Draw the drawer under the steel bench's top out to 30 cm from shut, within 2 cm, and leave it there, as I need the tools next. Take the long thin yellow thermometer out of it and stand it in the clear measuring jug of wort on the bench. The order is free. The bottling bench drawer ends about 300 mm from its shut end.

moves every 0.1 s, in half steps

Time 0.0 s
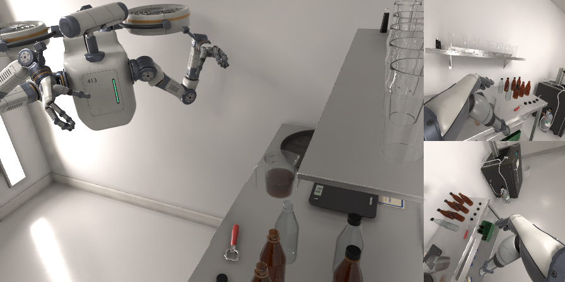C530 R392602495583555503479538410096t515488623i521606624m504606625r487607622l472604602e301605511 L491604583483556419422543546096t515512623i521394624m504394625r487393622l472396602e460653636

hold
R500504500 L500504500
R500516500e500516500 L500516500e500516500
R500532500e500534500 L500532500e500532500
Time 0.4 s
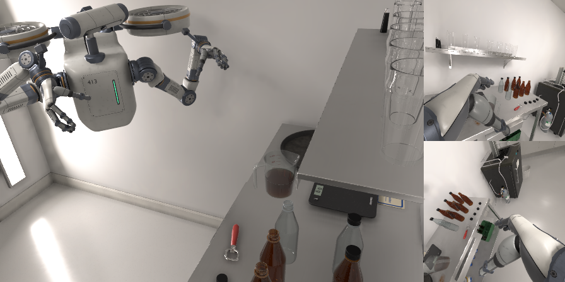C530 R392605495583555503479538410096t515488623i521606624m504606625r487607622l472604602e301606511 L491607583483556419422543546096t515512623i521394624m504394625r487393622l472396602e460654636

R500546500e498544501 L500546500e497544499
R500550500e496544502 L500550500e494548496
R500546500e498542501 L500546500e497544499
R500542500e500542500 L500542500e500542500
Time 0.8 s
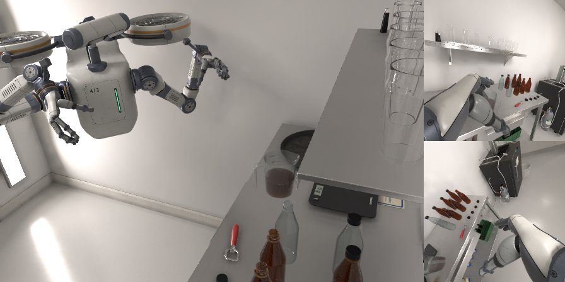C530 R392615495583555503478538410096t515488623i521606624m504606625r487607622l472604602e300616512 L491617583483556419422543546096t515512623i521394624m504394625r487393622l472396602e459664635

R500540500e500542500 L500542500e500542500
R500538500e500540500 L500538500e500538500
R500536500e500538500 L500536500e501536502
R500536500e502538499 L500536500e503536501
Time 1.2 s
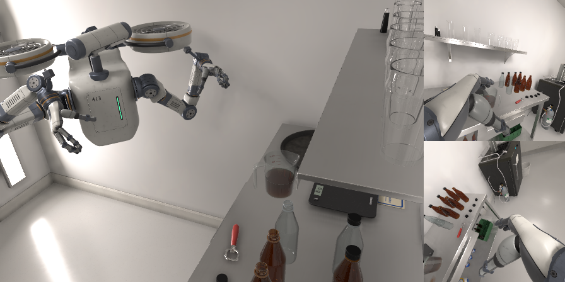C530 R392624495583555503479538410096t515488623i521606624m504606625r487607622l472604602e300625512 L491626583483556419422543546096t515512623i521394624m504394625r487393622l472396602e459673636

R500532500e504536498 L500532500e508534503
R500518500e504524498 L500518500e510522502
R500504500
hold
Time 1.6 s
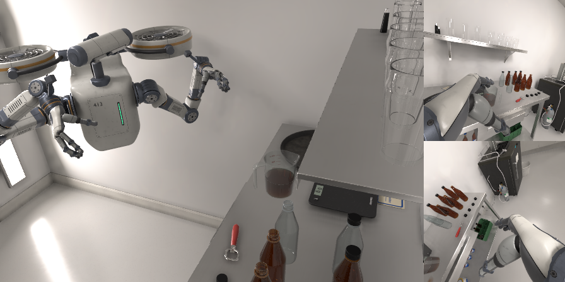C530 R392627495583555503479538410096t515488623i521606624m504606625r487607622l472604602e301630511 L491629583483556419422543546096t515512623i521394624m504394625r487393622l472396602e460678636

hold
hold
L503502496502500499500t500499500i500501500m500501500r500501500l500501500
L510512473507496497500t500489501i500512501m500512500r500512500l500509505
L518522450515492495500i500513501l500508504
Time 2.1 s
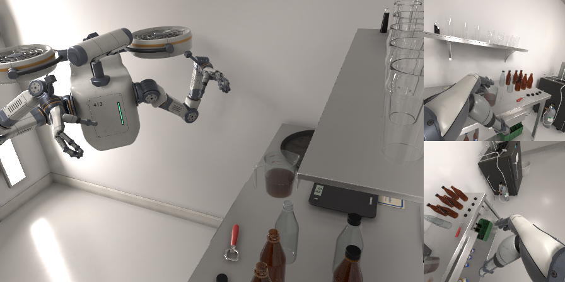C530 R392627495583555503479538410096t515488623i521606624m504606625r487607622l472604602e301630511 L492630581485558420422543546096t515509624i521398625m504397625r487396622l472398603e460677636

L526530428521490493500t500487501i500512501m500512500r500512500
L531538415525488488500t500494500i500505500m500505500r500505500l501504502
L534544407526486486500t500498500i500501500m500501500r500504500l500502501
L535550400525486482500t500490500i500505500m500502500
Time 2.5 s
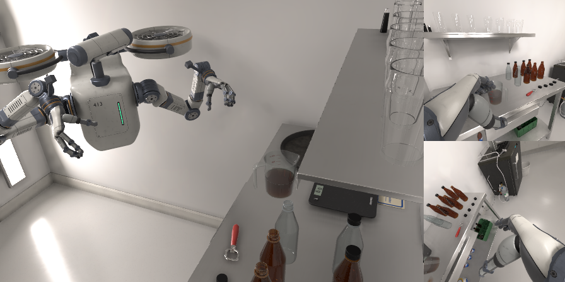C530 R392627495583555503479538410096t515488623i521606624m504606625r487607622l472604602e301630511 L499639563496572431421540547074t515498624i521409626m504408625r488408622l473407608e464673637

L534558398523486478500t500498500i500499500m500501500r500502500
L532562403520486477500t500490500i500504500m500503500
L524570409517486475500t500504500i500499500
L515578414512486470500m500501500
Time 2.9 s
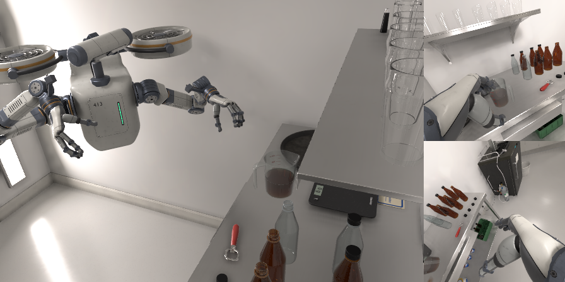C530 R392627495583555503479538410096t515488623i521606624m504606625r487607622l472604602e301630511 L507653542515582444423545546065t515491625i521412626m504410625r488409622l472407608e472666635

L497580428509488467500i500498500e518492483
L485576443504490467500e510504480
L476576454502490466500e506516475
L470582463499488465500e484548470
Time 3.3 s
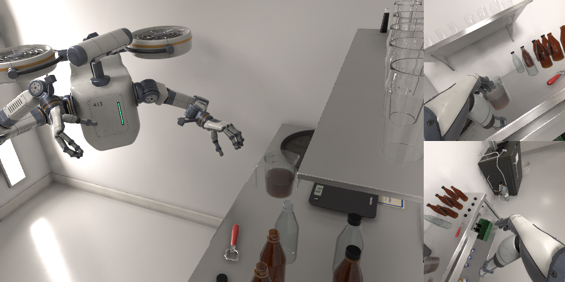C530 R392627495583555503479538410096t515488623i521606624m504606625r487607622l472604602e301630511 L505670529539578451433560542071t515496625i521410626m504410625r488409622l472407608e475667630

L466584470497490466500e456576467
L468586473494490468500e436584472
L475590474491490467500e435570475
L478596477490492465500e454546473
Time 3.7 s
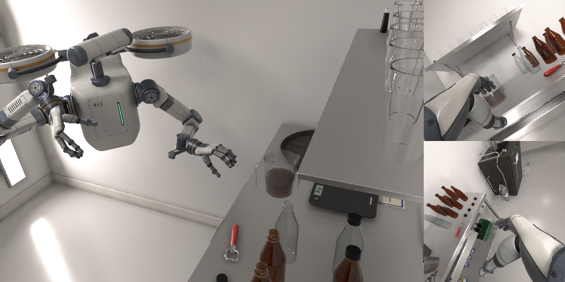C530 R392627495583555503479538410096t515488623i521606624m504606625r487607622l472604602e301630511 L500689523561563452446577534071t515497624i521410626m504410625r488409622l472407608e463683623

L487598482486492465500e465536468
L495596485481492465500e464540455
L500588485483494468500
L506582484485496472500
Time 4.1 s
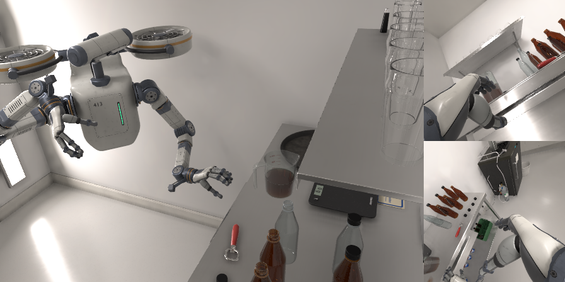C530 R392627495583555503479538410096t515488623i521606624m504606625r487607622l472604602e301630511 L499709519578539451467592521071t515497624i521410626m504410625r488409622l472407608e455692613

L514566487487496477500
L517554490490496483500
L513534494493498490500
L505512497
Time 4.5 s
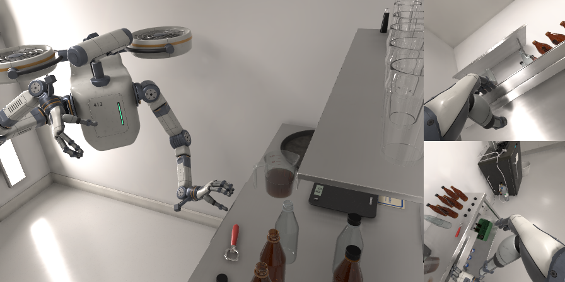C530 R392627495583555503479538410096t515488623i521606624m504606625r487607622l472604602e301630511 L502720517583524450479597512071t515497624i521410626m504410625r488409622l472407608e452695600

hold
hold
hold
hold
L503502501t500492500i500507500m500508500r500508500l500507501
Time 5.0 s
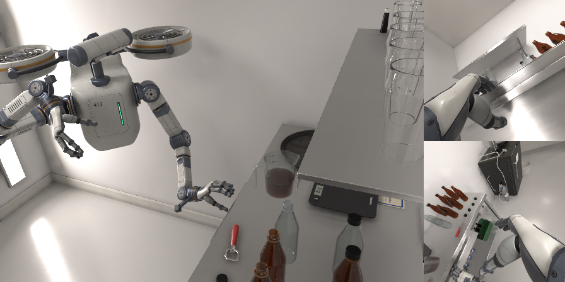C530 R392627495583555503479538410096t515488623i521606624m504606625r487607622l472604602e301630511 L502720517583524450479597512071t515497624i521410626m504410625r488409622l472407608e452695600

L505502497t500488500i500511500m500512500r500512500l500512501
L509500496i500511500m500511500r500511500l500506501
L511500495i500502500m500501500r500505500l500504500
L511500495t500501500i500502500m500501500
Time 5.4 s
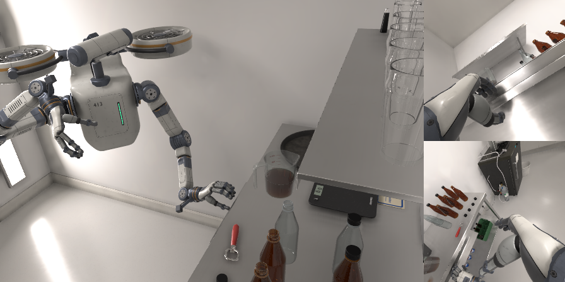C530 R392627495583555503479538410096t515488623i521606624m504606625r487607622l472604602e301630511 L504720516583524450479597512049t515485625i521421626m504421625r488421622l472416609e452695599

L511498495t500495499i500504499m500503499r500501500l500504500
L511500495t501481497i500513498m500508499l500502500
L509500496t500494500i500503500m500502500
L509500496t500504501i500497501
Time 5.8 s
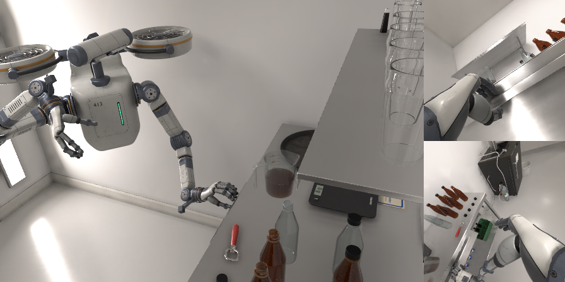C530 R392627495583555503479538410096t515488623i521606624m504606625r487607622l472604602e301630511 L506720515583524450479597512031t516474623i521429624m504425625r488422622l472420609e453694597

L511500495
L511500495i500497500
L509500496t500502500m500499500
L509500496
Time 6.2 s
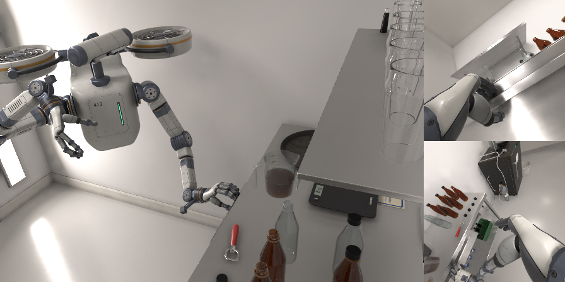C530 R392627495583555503479538410096t515488623i521606624m504606625r487607622l472604602e301630511 L508720514583524450479597512046t515484625i521423625m504423625r488422622l472420609e453694596

L511500495
L511500495
L511500495
L511500495
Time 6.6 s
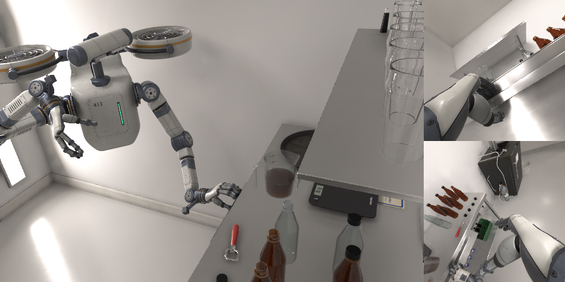C530 R392627495583555503479538410096t515488623i521606624m504606625r487607622l472604602e301630511 L510720513583524450479597512046t515484625i521423625m504423625r488422622l472420609e454693594

L498500501
L498502501
hold
hold
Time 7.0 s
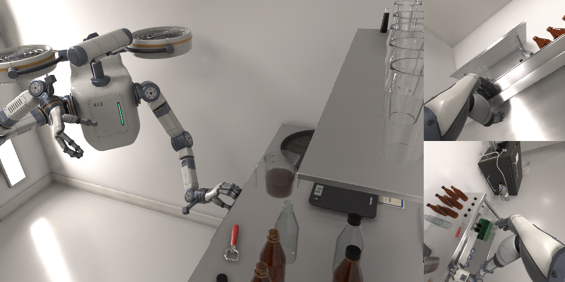C530 R392627495583555503479538410096t515488623i521606624m504606625r487607622l472604602e301630511 L510720513583524450479597512046t515484625i521423625m504423625r488422622l472420609e454694594

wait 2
Lt500495500i500505500m500504501r500505500l500504500
Lm500504500
Lt500494500i500505500m500505500r500505500l500504500
Lt500495500i500505500m500505500r500505500l500504500
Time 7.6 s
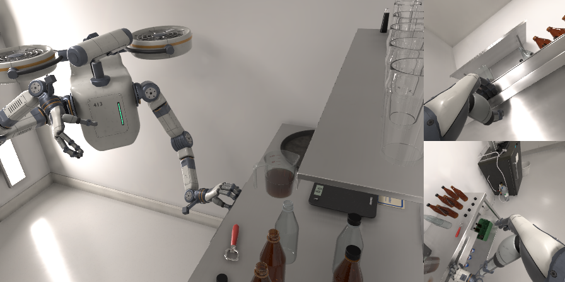C530 R392627495583555503479538410096t515488623i521606624m504606625r487607622l472604602e301630511 L510720513583524450479597512037t515479625i521428625m504427625r488427622l472424609e454694594

Lt500495500i500505500m500505500r500505500l500504500
Lt500495500i500505500m500505500r500505500l500505500
Lt500495500i500505500m500505500r500505500l500505500
Lt500495500i500505500m500505500r500505500l500505500
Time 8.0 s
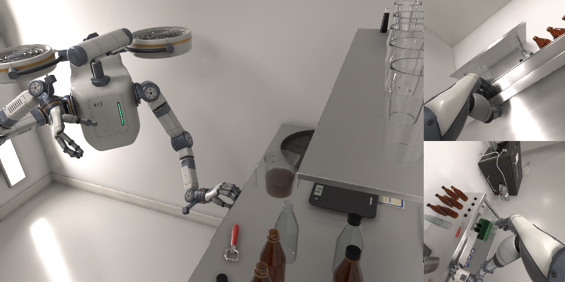C530 R392627495583555503479538410096t515488623i521606624m504606625r487607622l472604602e301630511 L510720513583524450479597512026t515474625i521433625m504433625r488433622l472429609e454693594

Lt500495500i500501500m500505500r500505500l500505500
Lt500495500i500499500m500500499r500505500l500506500
Lt500490497i500506499m500502499r500502499l500506500
Lt502476491i499514496m500506497r500504499
